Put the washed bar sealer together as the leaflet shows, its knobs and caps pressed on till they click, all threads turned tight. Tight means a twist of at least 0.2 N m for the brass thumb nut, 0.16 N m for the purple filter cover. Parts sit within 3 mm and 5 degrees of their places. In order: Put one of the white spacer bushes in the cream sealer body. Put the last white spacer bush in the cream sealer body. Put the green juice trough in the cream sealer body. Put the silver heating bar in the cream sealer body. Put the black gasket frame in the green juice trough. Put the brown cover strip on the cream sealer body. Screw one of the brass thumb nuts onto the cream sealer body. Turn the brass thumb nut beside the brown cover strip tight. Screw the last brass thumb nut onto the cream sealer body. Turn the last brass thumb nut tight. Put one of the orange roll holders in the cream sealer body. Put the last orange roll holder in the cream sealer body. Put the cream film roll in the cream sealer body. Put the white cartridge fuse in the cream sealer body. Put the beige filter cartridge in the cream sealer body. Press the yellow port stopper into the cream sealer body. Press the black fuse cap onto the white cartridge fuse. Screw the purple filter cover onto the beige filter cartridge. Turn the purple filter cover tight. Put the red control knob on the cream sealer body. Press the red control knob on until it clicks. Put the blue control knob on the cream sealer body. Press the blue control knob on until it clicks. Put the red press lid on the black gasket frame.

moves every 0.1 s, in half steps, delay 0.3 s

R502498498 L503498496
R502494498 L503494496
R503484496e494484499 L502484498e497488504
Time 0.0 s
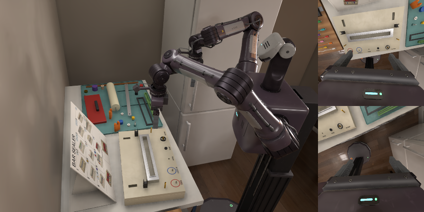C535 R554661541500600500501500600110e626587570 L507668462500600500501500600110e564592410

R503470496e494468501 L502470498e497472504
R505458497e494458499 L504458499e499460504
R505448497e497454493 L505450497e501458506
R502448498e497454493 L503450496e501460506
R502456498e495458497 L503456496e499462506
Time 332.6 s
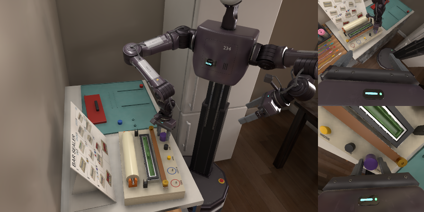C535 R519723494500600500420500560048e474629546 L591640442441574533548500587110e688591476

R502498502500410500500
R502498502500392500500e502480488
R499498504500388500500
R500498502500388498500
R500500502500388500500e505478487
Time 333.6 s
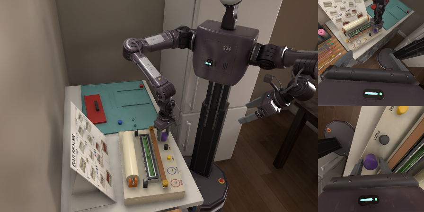C535 R520723494500600500437500422048e475621543 L591640442441574533548500587110e688591476

R500500502500388500500e505476487
R499500504500388500500
R500498502500388500500
R500498502500388500500e511474484
R499498504498388500500e505486493
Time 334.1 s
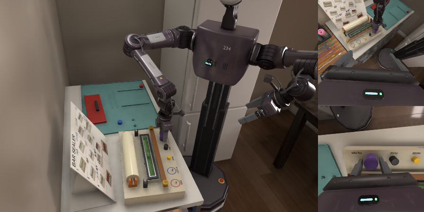C535 R520723494500600500528500404048e476615540 L591640442441574533549500587110e688591476

R500498502498388498500
R499500504500390500500e500508500
R500500502500390500500
R499500504500388500500e503504496
R500498502500388500500
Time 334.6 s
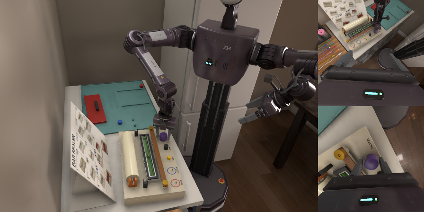C535 R520723494500600500599500490048e478610538 L591640442441574533549500587110e688591476

R500498502500396500500e498506502
R500498502500436500500
R499500504500478500500
hold
hold
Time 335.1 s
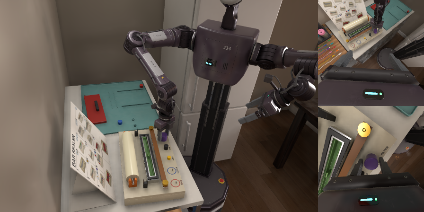C535 R520722494500600500563500578048e478611538 L591640442441574533548500587110e688591476

R499498504500500500486
hold
hold
R500500502
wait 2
R500500502500508500500
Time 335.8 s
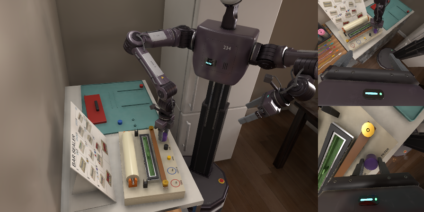C535 R520723494500600500559500580040e478611538 L591640442441574533548500587110e688591476

R500502502500548500495
R499502504498592500500
R499502504498610500500
R497502504500612500500
R497502504500614500500
R497502504500616500500
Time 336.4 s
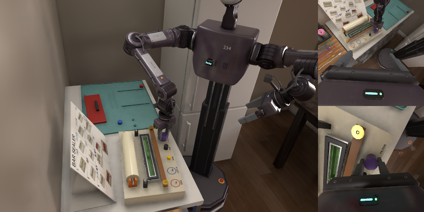C535 R520723494500600500578500563038e477614540 L591640442441574533549500587110e688591476

R497502504500614500500e496520507
R497502504500614500500
R497502504500614500500
R497502504500614500500
R497502504500612500500e501520504
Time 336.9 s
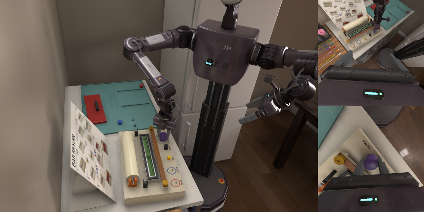C535 R520723494500600500588500452038e475621543 L591640442441574533548500587110e688591476

R497502504500612500500
R497502504500614500500
R497502504500614500500e502508498
R497502505500614500500e503498495
R497502505500614500500
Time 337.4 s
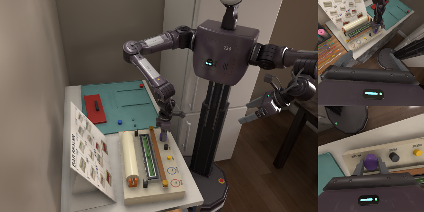C535 R520723494500600500500500400038e474626545 L591640442441574533548500587110e688591476

R497502505500612500500e503502496
R497502505500610500500e501496496
R497502505500600500500
R497502505500588500500
R497502505500574500500
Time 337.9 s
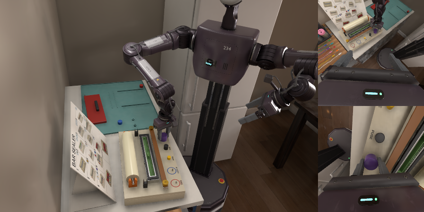C535 R520723494500600500412500453038e474628546 L591640442441574533548500587110e688591476

R497502505500560500500e502506498
R497502504500546500500
R496502501500534500500
R496502501500522500500
hold
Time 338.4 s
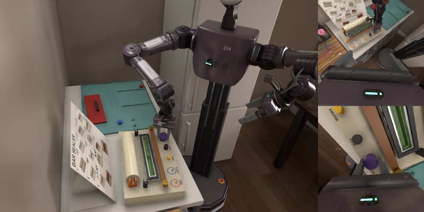C535 R520723494500600500404500527039e474630547 L591640442441574533549500587110e688591476

hold
hold
R497500504500502500510
R497500504500502500509
hold
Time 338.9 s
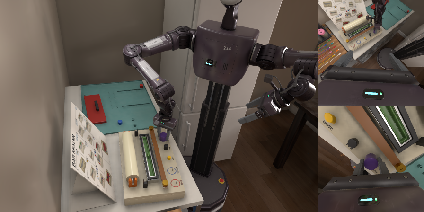C535 R520723494500600500409500542039e474630547 L591640442441574533549500587110e688591476

hold
hold
hold
R500486502e499484496
R502460502e498460489
R499444504e496444491
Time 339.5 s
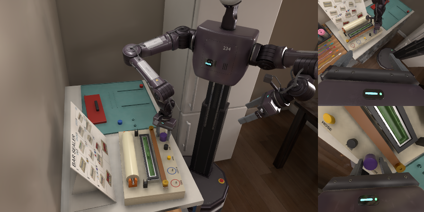C535 R519723494500600500409500542048e474631547 L591640442441574533549500587110e688591476

R494450509e494454501
R481462523e487476522
R461474541500498500500e478494551
R439484561e470492580
R420494582500498500500
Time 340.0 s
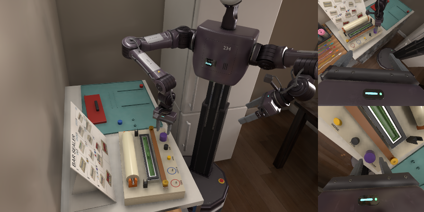C535 R519713495500600500409500542048e473621547 L591640442441574533549500587110e688591476

R412500591500496500500
R412502594
R416504595500498500500
R421504600502496500500
R428504606
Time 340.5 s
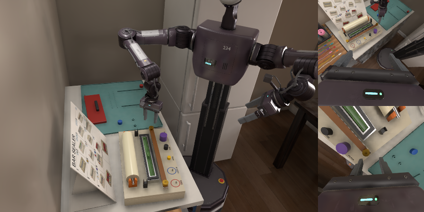C535 R499710515500600500408500540048e465618572 L591640442441574533549500587110e688591476

R435504611500498500500
R442506617500496500500
R448508618e561492610
R456508620500498500500e567494601
R465508622500496500500e575492593
